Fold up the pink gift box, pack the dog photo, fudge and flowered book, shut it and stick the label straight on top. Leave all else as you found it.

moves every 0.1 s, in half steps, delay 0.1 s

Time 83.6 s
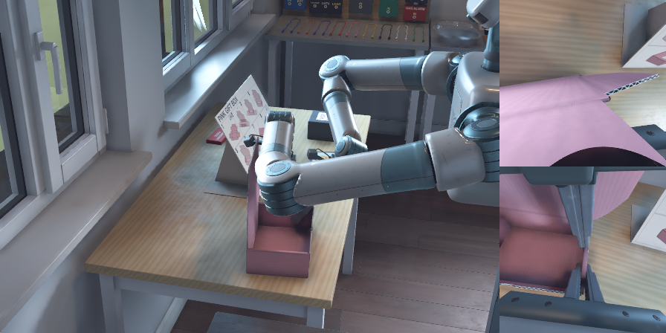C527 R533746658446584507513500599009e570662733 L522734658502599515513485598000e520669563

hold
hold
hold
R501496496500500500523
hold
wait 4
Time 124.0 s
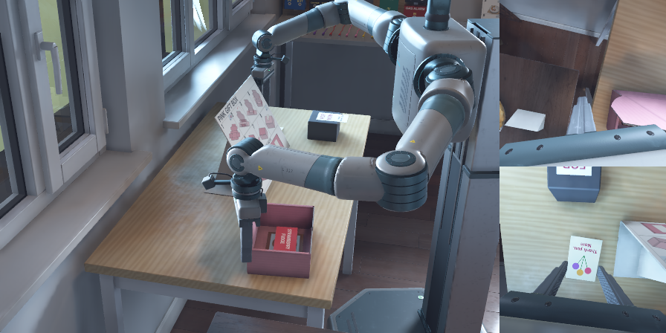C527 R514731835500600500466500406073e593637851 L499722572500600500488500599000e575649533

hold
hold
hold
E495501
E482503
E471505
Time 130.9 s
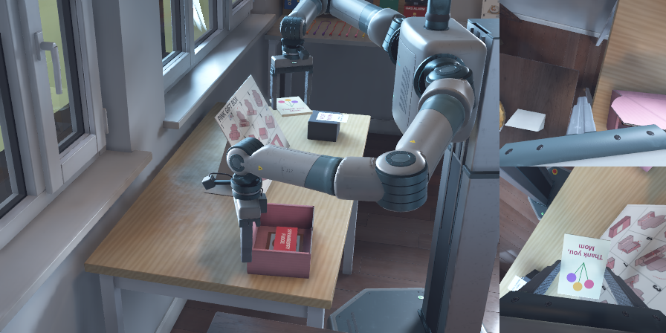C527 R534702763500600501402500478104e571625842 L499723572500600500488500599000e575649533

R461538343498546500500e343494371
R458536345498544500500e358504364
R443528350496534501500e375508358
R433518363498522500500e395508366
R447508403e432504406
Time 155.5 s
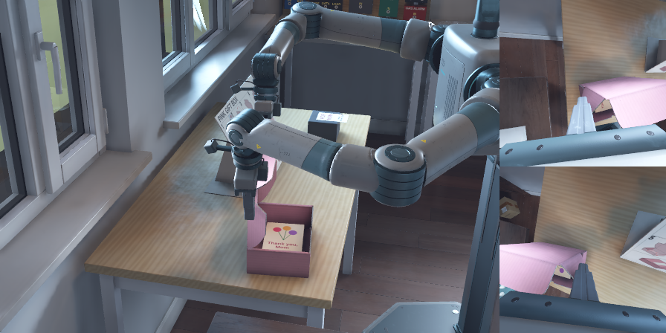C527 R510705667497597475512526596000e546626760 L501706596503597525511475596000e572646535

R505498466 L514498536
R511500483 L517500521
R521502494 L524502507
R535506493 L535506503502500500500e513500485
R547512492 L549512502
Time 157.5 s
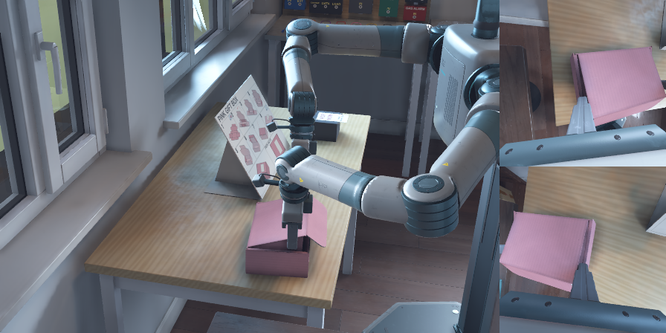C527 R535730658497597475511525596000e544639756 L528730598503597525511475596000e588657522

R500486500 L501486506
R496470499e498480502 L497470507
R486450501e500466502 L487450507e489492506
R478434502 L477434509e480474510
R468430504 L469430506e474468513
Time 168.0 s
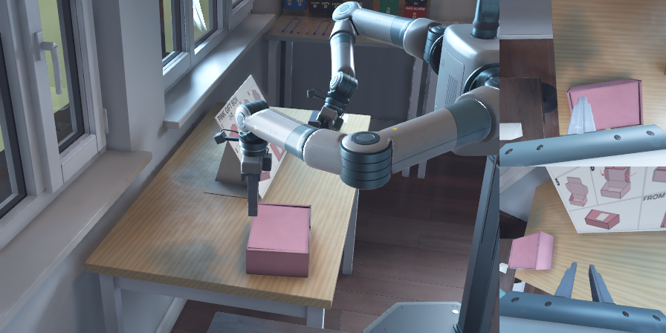C527 R549728720458579457522556580030e600640823 L503715613500600500511500599000e561646549

R561494628478514513500
R577488617478514511500
R585484607478514511500e743498528
R580484590482512510500
R559488569487510507500
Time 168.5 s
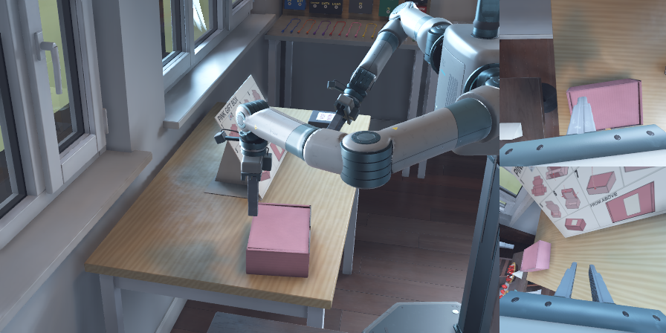C527 R565727745447568449524570568030e652641834 L503715613500600500511500599000e560645549

R540492553491506504500
R529494543493506504500e560472492
R529496543493504504500e547468492 Le498502502
R531496543493506504500e533458493
R529494543493506504500 L504496499
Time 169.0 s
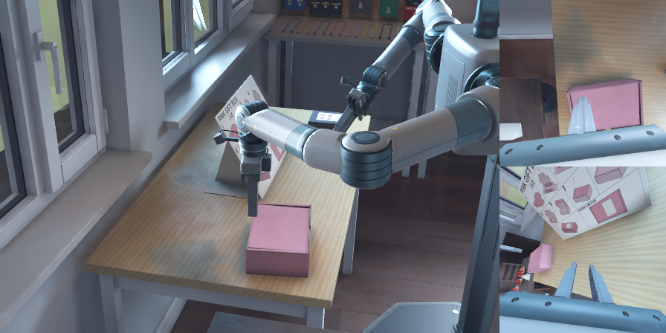C527 R572726756442563447525575562030e667634833 L503716613500600500511500599000e560646550

R527496539493506504500
R521498534493504506500e475444499
R521498532493504504500
R521498532495504503500
R523496534495504503500
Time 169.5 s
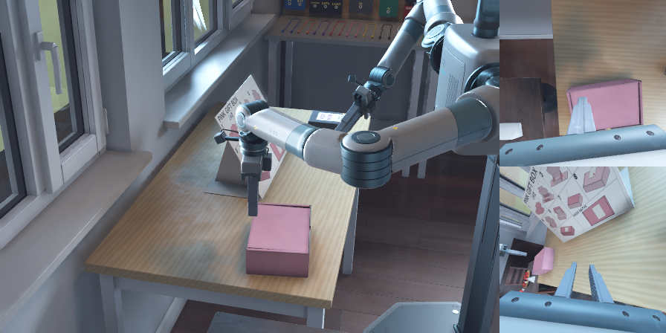C527 R577725764439558446525579557030e664622832 L503716613500600500511500599000e560646550

R523496534495504503500
R523496532495504503500
R535498550491506506500
R554496583486510509500
R575496615480512510500
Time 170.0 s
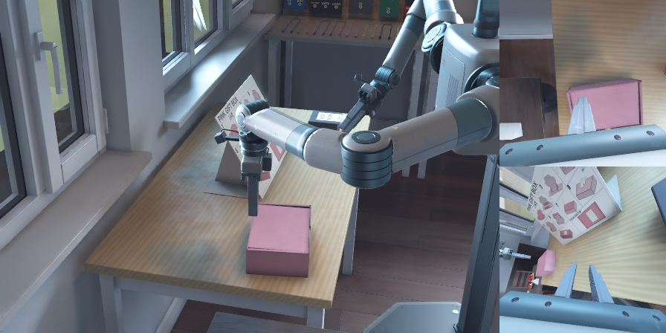C527 R583725774435553446524583551030e664615831 L503716613500600500511500599000e560646550

R584494632476514511500
R585496638474514513500e495510503
R578500641472516514500e487532509
R566508644470518514500e477564515
R551518649468520515500
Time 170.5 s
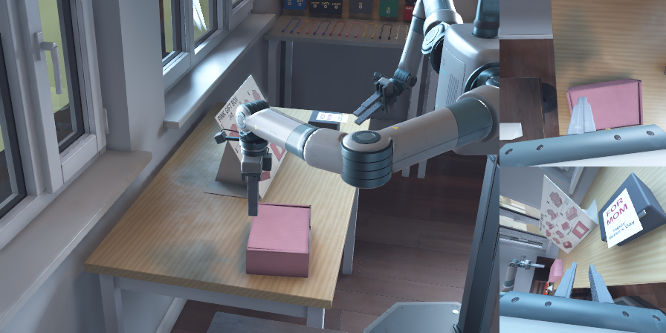C527 R599725801426538445521592533030e663615831 L503715613500600500511500599000e560646550

R533528652469520517500
R518536656467522517500
R505532625473518516500
R499520574484512511500
hold
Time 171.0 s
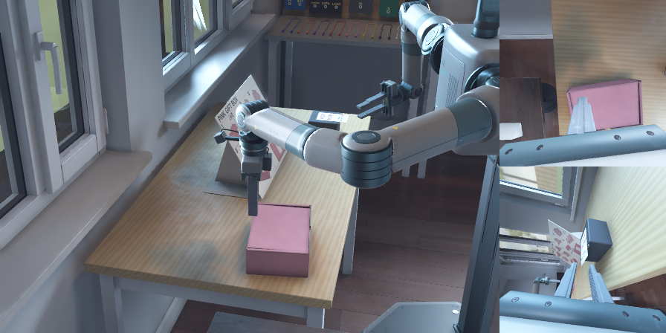C527 R605731832416517449515599509030e649639834 L503716613500600500511500599000e560646550

R499500504
hold
hold
hold
hold
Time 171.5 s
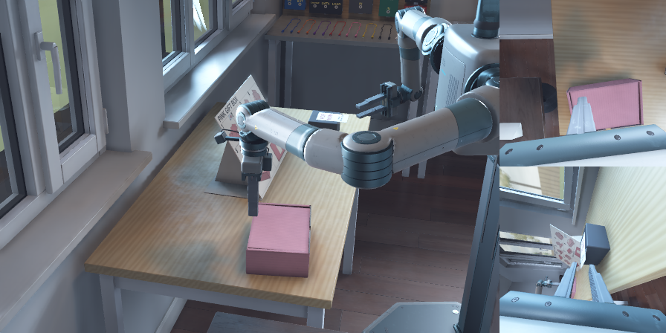C527 R605731834415515450513599507030e646645834 L503716613500600500511500599000e560646549

R501498496
hold
hold
hold
R500498498
hold
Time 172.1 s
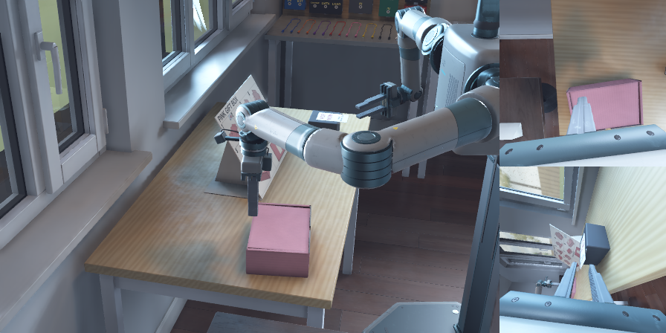C527 R604731833414515450513599507030e646645834 L503716613500600500511500599000e560646549

hold
R472502481500498500500
R446508466
R432510459
R441508463500498500500
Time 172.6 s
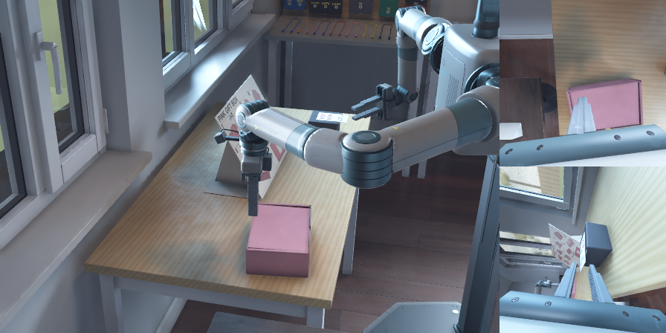C527 R599733830415515450513599507030e646644834 L503715613500600500511500599000e560646549

R460506474
R476504482
R488502490
hold
hold
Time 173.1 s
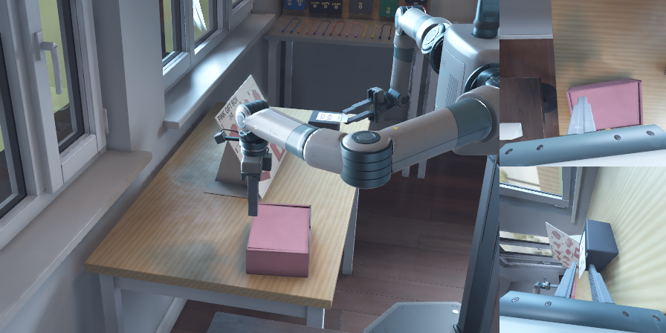C527 R591734826415515449513599507030e646643834 L503716613500600500511500599000e560646550

hold
hold
hold
R502496498
R504494497
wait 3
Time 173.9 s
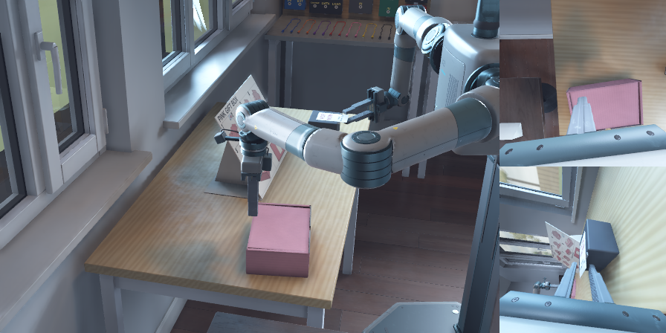C527 R591734826415515449513599507030e646643834 L503716613500600500511500599000e560646549

R502498500500500500470
hold
hold
hold
hold
hold
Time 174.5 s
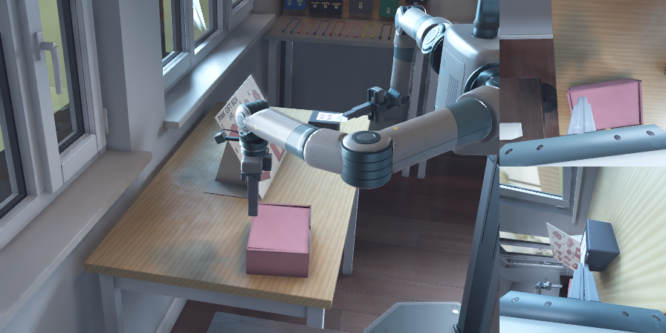C527 R591733826415513449512599506001e646644834 L503716613500600500511500599000e560646550

R502500498
R504492497
R505482497
R509464496e521458502
R513446495e529442500 Le498498502
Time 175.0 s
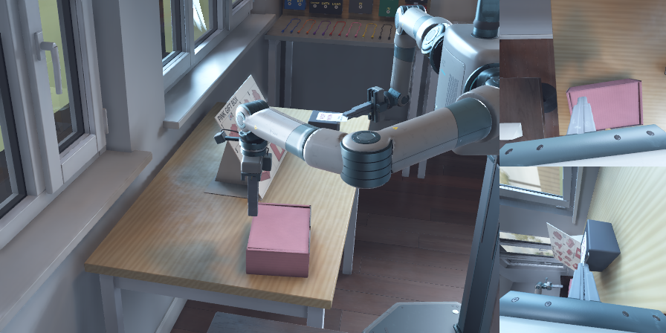C527 R591732826415514449512599506000e648641834 L503716613500600500511500599000e560646550

R514422497e538424498
R511414496
R507430496
hold
hold
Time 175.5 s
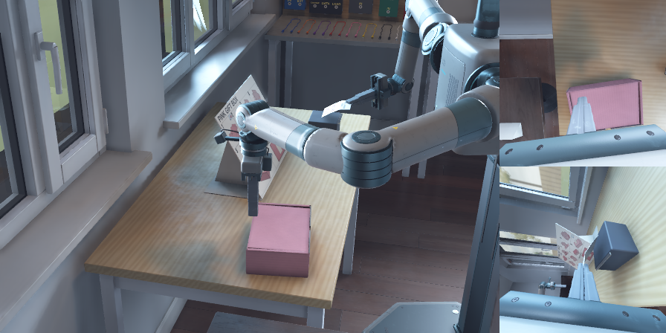C527 R593718825415515449513599507000e655626834 L503715613500600500511500599000e560646550

R502496500
hold
hold
R487498448 L504498497500500500534
R470498396500498500500
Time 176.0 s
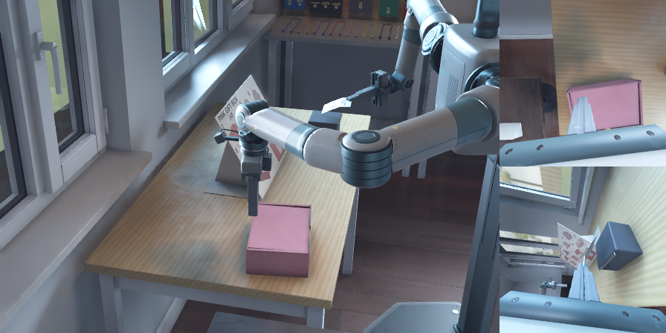C527 R593717825415515449513599507000e655626834 L503715613500600500511500599000e560646550

R456496356
R454496346500496500500
R454496344
R454496344500494500500
R454496344
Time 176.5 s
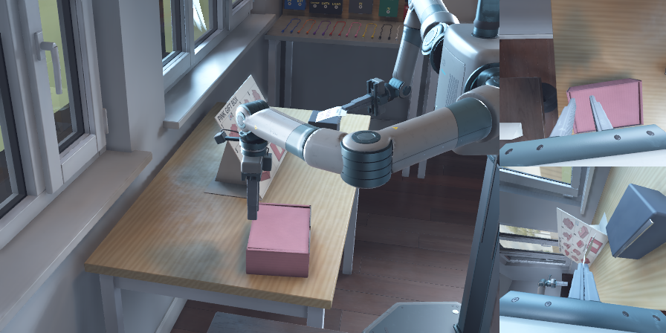C527 R584717796416514448513599507000e656624833 L503716613500600500511500599034e560646550

R455496342500494500500
R455498342
R455498342502494500500
R454498344
R454496344
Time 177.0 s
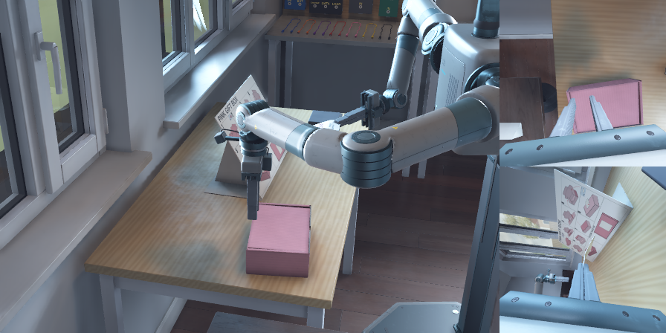C527 R573717763417514446512599508000e649635834 L503715613500600500511500599034e560645550

R456496344500496500500
R456496344500494500500
R456498344e404612479
R456498344
R454500344500496500500
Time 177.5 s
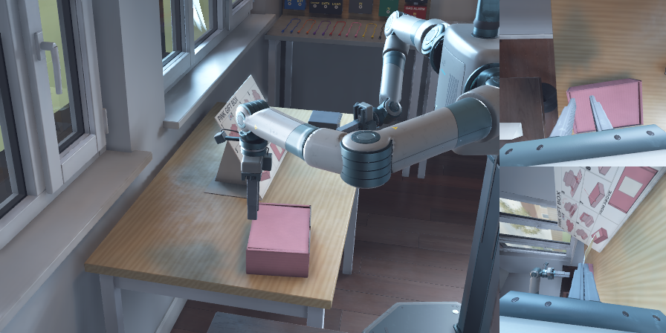C527 R563717730419514444512599508000e631658831 L503715613500600500511500599034e560645550

R454502346
R454500346500496500500e371620420
R458496345502496498500e368610405
R458494345502494500500e369600390
R458496345e373592379
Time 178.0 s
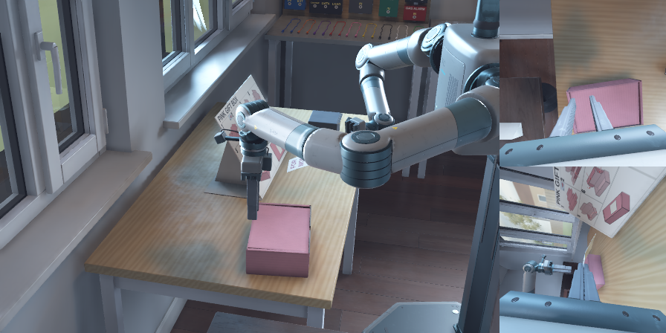C527 R552717697420514442512599508000e604683814 L503715613500600500511500599034e560645550

R456498346500496500500e377582368
R454496346500496500500
R454498346
R454496346500496500500 L502498500
R456498348e412534351
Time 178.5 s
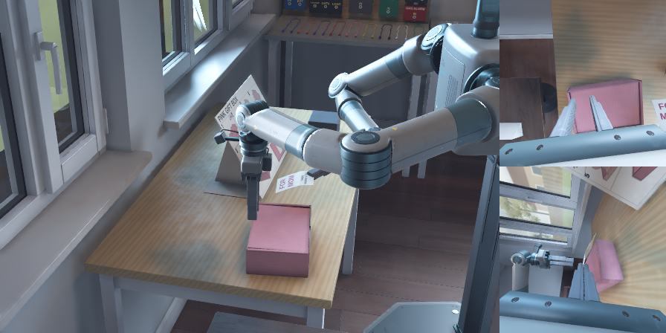C527 R543717667422514440511599509000e585697790 L503716613500600500511500599034e560645550

R457500350500496498500
R457516362
R461532379
R476530423502498500500
R488518464
